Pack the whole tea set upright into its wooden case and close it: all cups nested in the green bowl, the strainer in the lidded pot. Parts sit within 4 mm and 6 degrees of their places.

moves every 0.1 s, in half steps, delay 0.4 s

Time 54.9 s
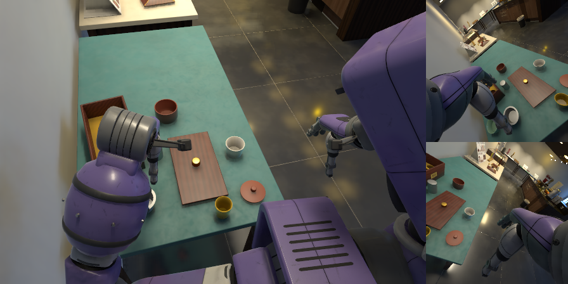C551 R572637354500600500488500599096t515488623i521606624m504606625r487607622e644583361 L476632344500600500512500401096t515512623i521394624m504394625r487393622e463635268

hold
B500499501
B501498503
B502496506
B503493510
B504491513
B504489516
B505486519
B506484522
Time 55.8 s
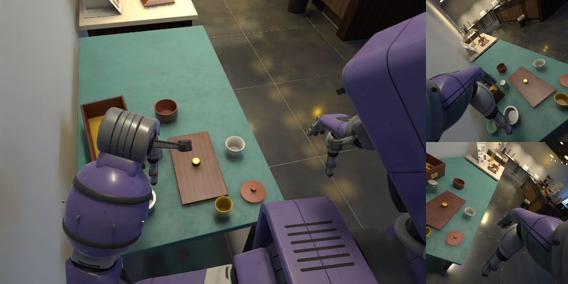C551 R572637354500600500487500599096t515488623i521606624m504606625r487607622e644583361 L476632343500600500513500401096t515512623i521394624m504394625r487393622e464635268

B508483525
B509481528
B510478531
B510476534
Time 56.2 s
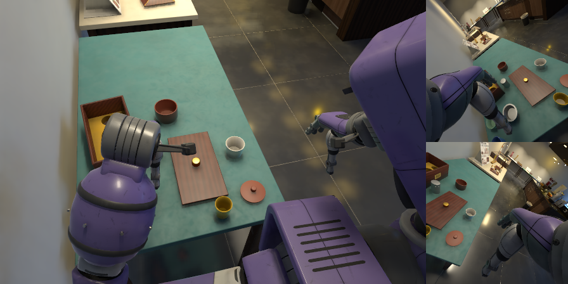C551 R572637356500600500483500598096t515488623i521606624m504606625r487607622e644583366 L476632341500600500518500402096t515512623i521394624m504394625r487393622e468635264

B511475537
B512473539
B512472541
B513469544
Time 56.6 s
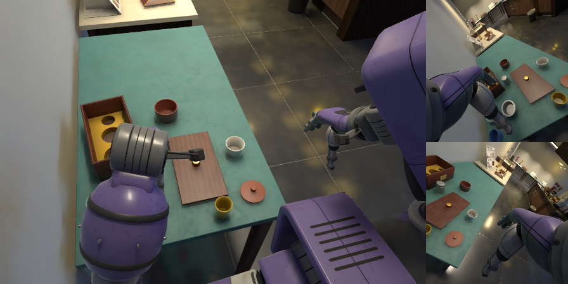C551 R572637359500600500475500597096t515488623i521606624m504606625r487607622e643583375 L478633336500600500525500403096t515512623i521394624m504394625r487393622e476635260

B514468546
B515467548
B515466549
B516464552
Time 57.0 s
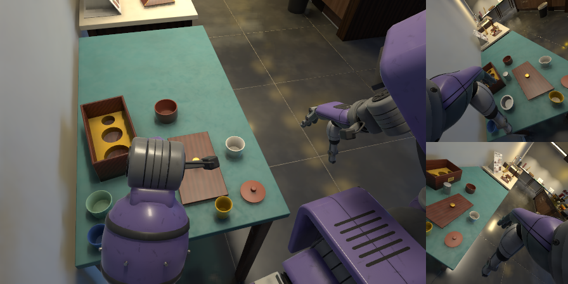C551 R572637363500600500464500593096t515488623i521606624m504606625r487607622e641583387 L482632330500600500536500407096t515512623i521394624m504394625r487393622e488635254

B516464553
B517463554
B518462555
B518461556
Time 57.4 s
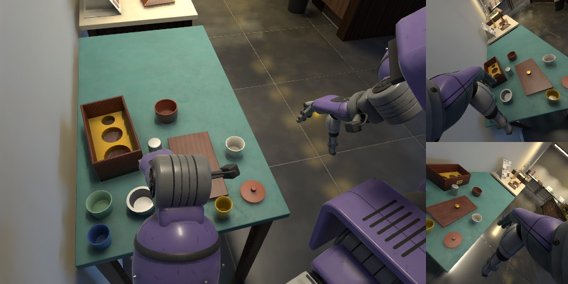C551 R572637369500600500450500586096t515488623i521606624m504606625r487607622e635583405 L487633322500600500550500414096t515512623i521394624m504394625r487393622e508635247

B518460558
B518460558
B519459560
B519459559
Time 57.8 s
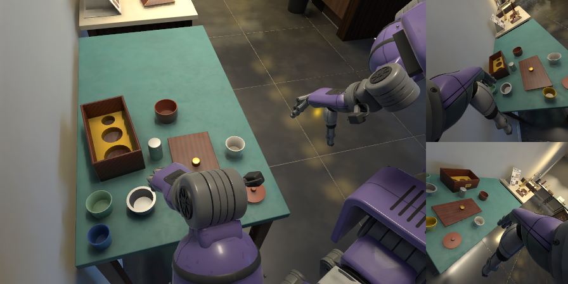C551 R571637374500600500438500579096t515488623i521606624m504606625r487607622e629583417 L494632315500600500562500421096t515512623i521394624m504394625r487393622e522635244

B519459560
B519458561
B518459560
B519459560
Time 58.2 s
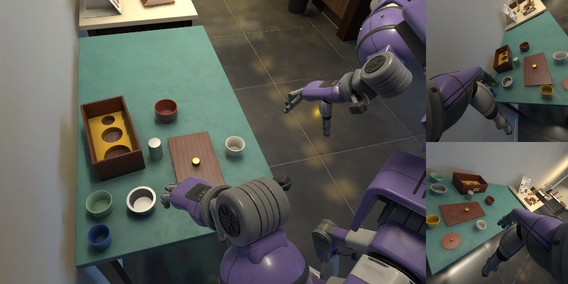C551 R568637381500600500424500565096t515488623i521606624m504606625r487607622e615583435 L503632308500600500576500435096t515512623i521394624m504394625r487393622e547635244

B519460558
B518460557
B518460558
B518461557
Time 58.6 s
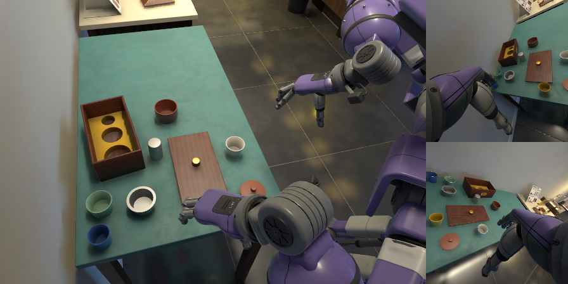C551 R564637385500600500415500553096t515488623i521606624m504606625r487607622e605583445 L512632304500600500585500447096t515512623i521394624m504394625r487393622e563635247

B517462556
B517463554
B516464552
B516465550
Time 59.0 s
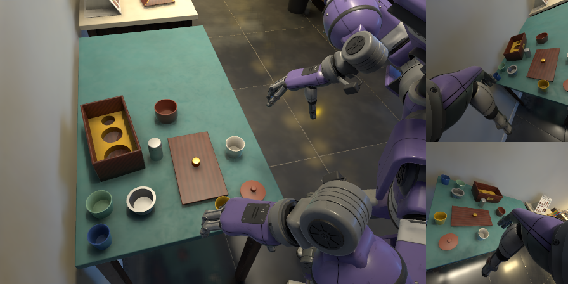C551 R560637390500600500407500538096t515488623i521606624m504606625r487607622e590583456 L522632301500600500593500462096t515512623i521394624m504394625r487393622e582635253

B515466550
B515467548
B514468546
B513470543
